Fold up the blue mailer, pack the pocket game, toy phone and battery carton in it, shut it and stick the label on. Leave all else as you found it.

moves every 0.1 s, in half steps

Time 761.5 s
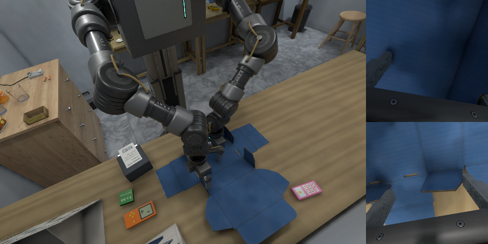C549 R497673327502600497548497412110e447568339 L511690361486598489452503588110e558581398

R469488556507500503490
R471498555
R471508550509500504483
R474518545e492510498
R476526540509500504494e491512500
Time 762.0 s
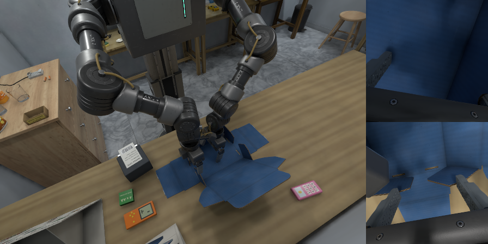C549 R491670338502600496548496412091e440565336 L511690361486598489452503588110e558581397

R480532532
R485534522509500504490
R491534509
R496530500
R498534495
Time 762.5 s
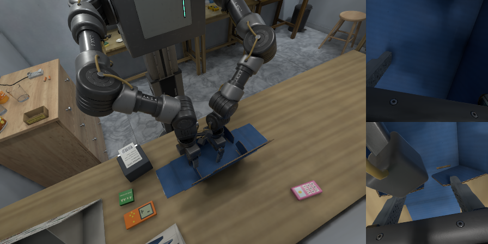C549 R489672343502600497548496412074e439567336 L511690361486598489452503588110e558581397

R498538495
R496540494
hold
R497538492
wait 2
R496538494509500504497
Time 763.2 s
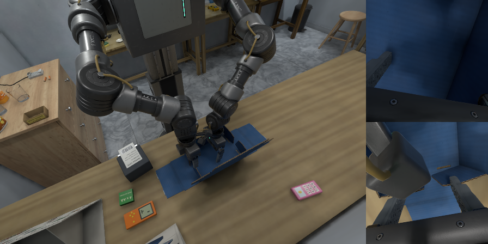C549 R489672344502600496548495412072e439567336 L511690361486598489452503588110e557582397

R495538497509500504489
R493538501
R492530503
R494530504
R491532505
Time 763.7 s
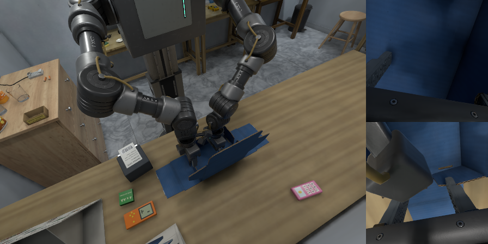C549 R489673344502600498548497412059e439568336 L511690361486598489452503588110e558581398

hold
hold
R491530505505500503494
R490530506
R490532506
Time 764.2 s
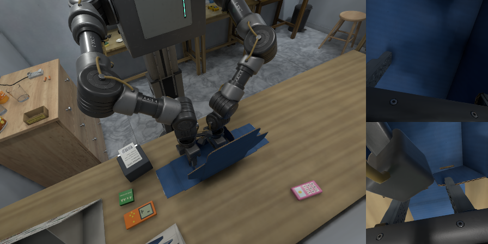C549 R488673344501600499548499412051e439568336 L511690361486598489452503588110e558581397

R490528506
hold
hold
L500460500
L499408502
R494526508 L505374503504494502500e545408489
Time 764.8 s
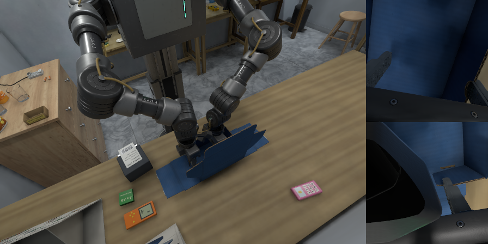C549 R488673344501600500548500412051e439568336 L511682361485598490452501588110e561575397

R494526508 L518384513506484501500e546412496
L543426525508460502500
L568470538509438500500
L585498545512428499500
L588504547512426499500
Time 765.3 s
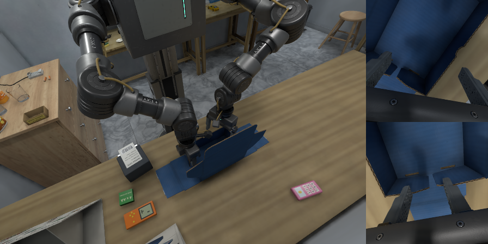C549 R488673345501600500548500412051e439568336 L523665369489599491422497563110e577565402

L588506543511426501500e568506548
L588504538511424501500e563500548
L591504533512424499500
L594506530512426499500
L594512526510426498500
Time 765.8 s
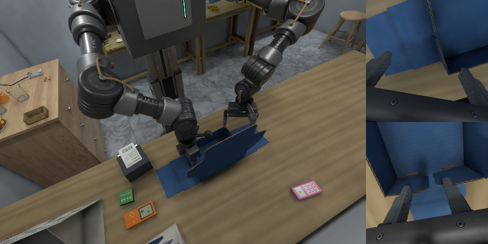C549 R488673345501600500548499412051e439568336 L546666379494600494400494501110e593567415

L594522521510428498500
L580550514509440500500
L562578505506454501500e506544525
L537598498504476500500e484554506
L518594491501490498500
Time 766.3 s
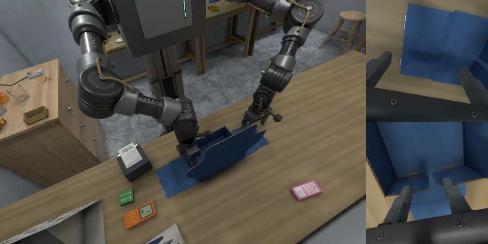C549 R488673345500600500548499412051e439568336 L564681383495600498411495455110e598575423

L503560493
L500524496
hold
L499500497500502500500
hold
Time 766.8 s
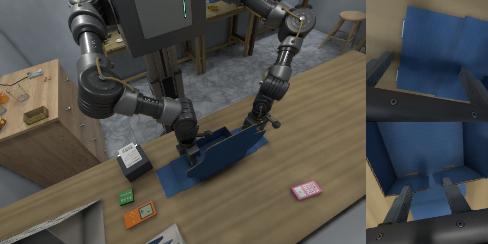C549 R488673345501600500548499412051e439568336 L565688382496600498411496454110e595580423

L497504496
L494512495
L491516496
L492512494
L492506494
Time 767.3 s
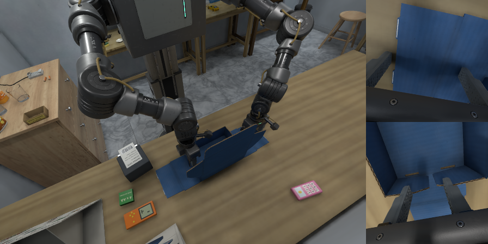C549 R488673345500600500548499412051e439568336 L564690382496600498411496455110e594582422

L490502493
L490502493
L492502494
L492498494
L492494494499500502500
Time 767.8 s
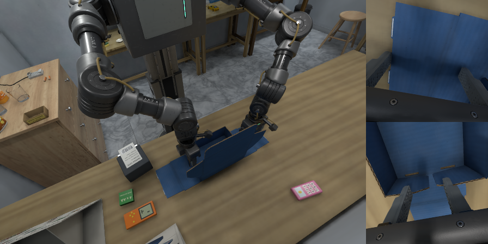C549 R488673345500600500548499412051e439568336 L562690381497600498411496455110e593582421

R492526507 L490484493497500505500
L488474492495500511500
L486464489492500516500
L482454487490500522500
L471442482487500527500e541470535
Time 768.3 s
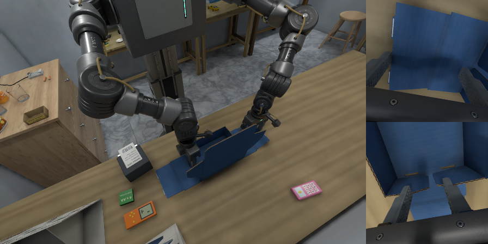C549 R488673345500600499548499412051e439568336 L562683380489599494412487455110e598579425

L459430475484500532500e539468534
L442434468485502531500
L430448462487502527500
R493528505 L423474458490500520500
L423498458496500509500
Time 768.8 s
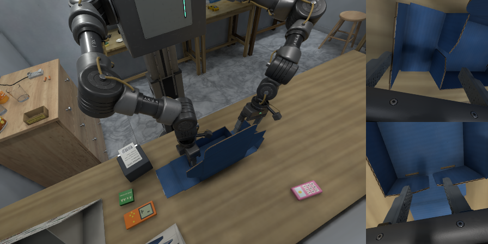C549 R488673345501600500548499412051e439568336 L550668375470594485416467457110e603573428

L430518462501502498500
L444530469504500491500
L475544483507500486500
L515562505511500481500e460518467
L540572519513500477500e465520476
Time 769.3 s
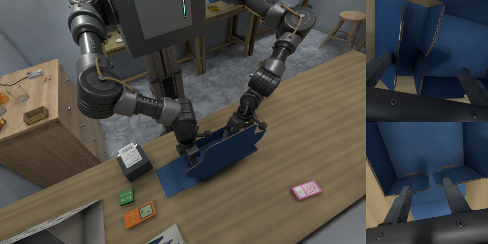C549 R488673345501600500548500412051e439568336 L539674369478597489414475456110e591578416

L544574519512500475500e462524477
L533564514510500478500
L515544505506500487500
L504522500503500495500
hold
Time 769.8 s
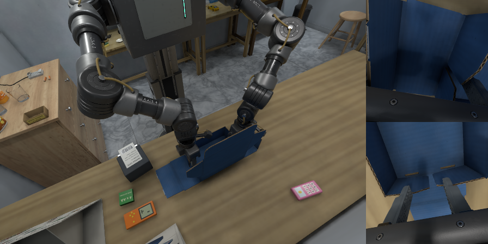C549 R488673344501600500548500412051e439568336 L547689373495600498411494455110e583583412

hold
hold
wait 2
L500502496
L501504494
hold
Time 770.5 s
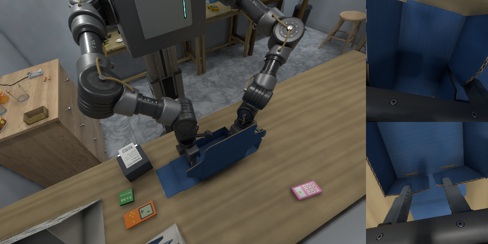C549 R488673344501600500548499412051e439568336 L547689373495600497411494455110e583583412

hold
hold
L498508495
L496514494500502500500
L491512491
L487504489
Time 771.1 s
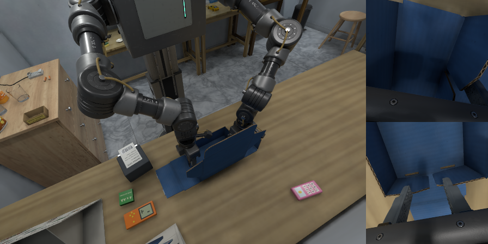C549 R488673344500600500548499412051e439568336 L547690372496600498411495455110e582584411

L488496492498500504500
L490486493495500511500
L488470492490500522500
L486454491485500531500
L483442489483500536500
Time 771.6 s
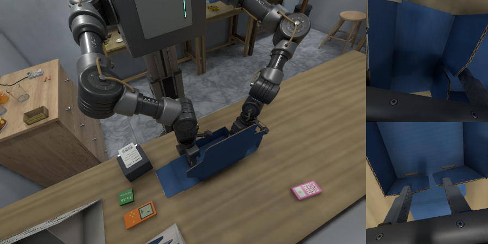C549 R488673344500600500548499412051e439568336 L546685372485598492412483456110e589582417

L481440489482502538500
L480450486483502534500e548486548
L480462486487500527500
L482468487489500523500
L485470490489500523500
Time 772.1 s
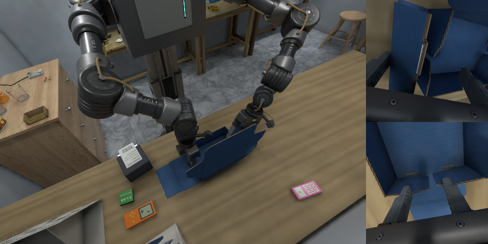C549 R488673344500600500548499412051e439568336 L543672370459589479420454460110e600579428

L483468489486500529500
L477464487483500534500
L474468485483500534500
L473476482483500534500
L473488482484500532500
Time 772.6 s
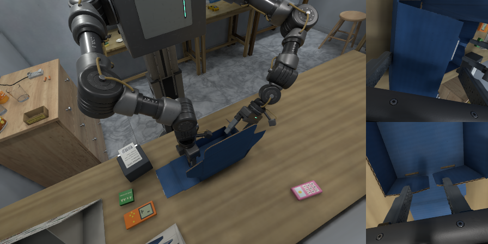C549 R488673344500600500548499412051e439568336 L537665368439573469434432467110e605583438

L475498483485500531490
L486514489490500520500
L495528496497500507476
R495526506 L503536499501500498500
L503540499503500493477e489506486
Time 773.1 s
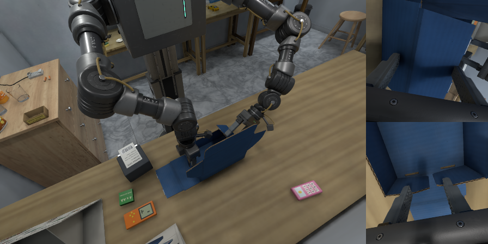C549 R488673345500600500548499412051e439568336 L535670367431563465443422472080e603590440

L503538499510500485500
L500532496514500476488
L499530497517500468500
L497524496517500464491
L501524498517500464500
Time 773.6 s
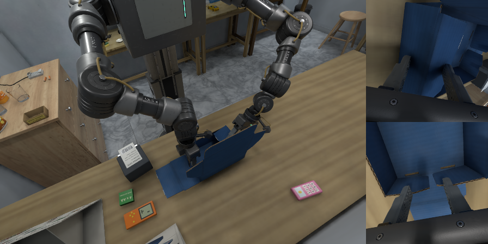C549 R488673345500600500548499412051e439568336 L536676367449582474427442463053e599587432

L499522497519500465490
L503522499519500465500
L501522498519500465493
L504526500517500466500e449486440
L503530499516500468490
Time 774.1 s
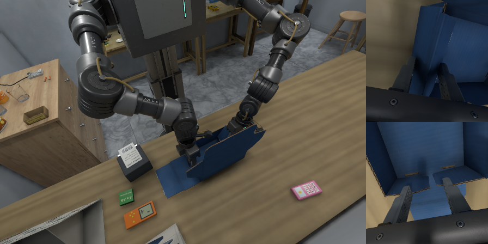C549 R488673345500600500548499412051e439568336 L537681368477596488414474457032e589582417

L504532500517500470493
L501534498512500470500
L504530495497498470500
L508516493478498472500
L511508492467498473497e504524515
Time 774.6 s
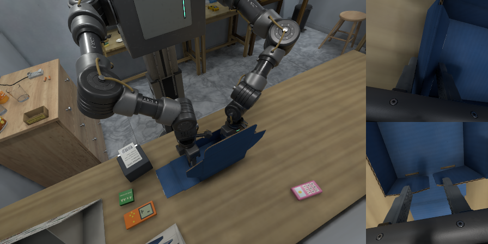C549 R488673345501600500548500412051e439568336 L537685367501599484410494456031e579583409

L511506490463498471496e508538526
L514502489463498471500e504552533
L514500489467498473500e501554534
L511502492477498482500e501536525
L509504495
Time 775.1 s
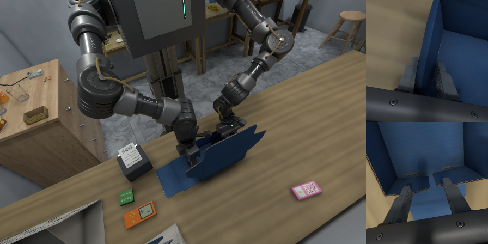C549 R488673345501600500548500412051e439568336 L538685365519589459410499456028e579594415

R502502496 L501502498505500503500
L501502498507500503503e499492493
hold
L501500498500500500500
hold
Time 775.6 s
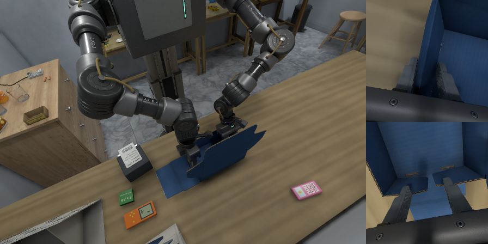C549 R489673344500600500548500412053e439568336 L538685365517591462410499456032e579593415

hold
R499512502 L510502503497500496494
R498516504 L516502503495498493477e506512514
R497520505 L518502504e510518520
R497524505 L515502505e513516520
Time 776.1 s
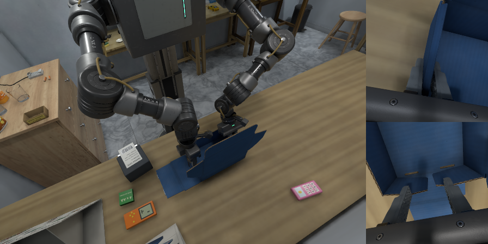C549 R489673344500600500548500412053e439568336 L541685366520589460411500455012e581594417

R497526505500500500500 Le506514514
hold
L505504498
L505508498500500500497
L505514498
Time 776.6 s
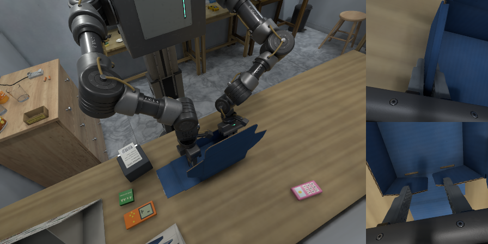C549 R489673344500600500548500412053e440568336 L541685366520589459411499455010e582596419

L505522498
L505530498501498498500
L503532499
L503528499
L503530499
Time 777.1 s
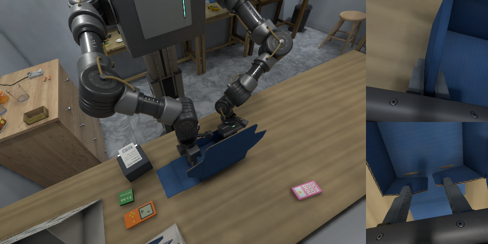C549 R489673344500600499548499412052e440568336 L541687366521589459411500455009e581597420

L503532499
L503534499
R496524505 L503536499
L504538497
L504540497
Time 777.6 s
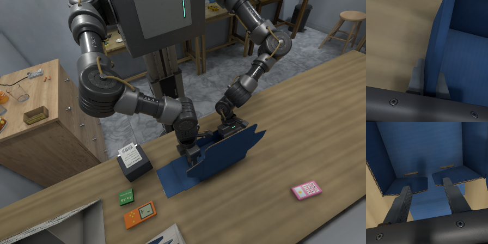C549 R489673344501600499548499412051e440568336 L541689367520590461411500455010e580598420

L504542497
hold
R503506493 L503506493500500500500
L503504493500500500500
hold
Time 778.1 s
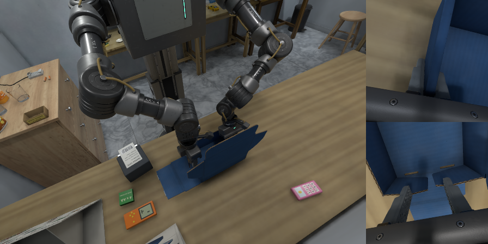C549 R489673343500600500548500412052e440568336 L541689366519591464411500455010e580598420

hold
hold
R486478502500520500507 L503510493491500496500
R471454504500540500516 L506514492487500494500
R461460497501558498500 L508518493
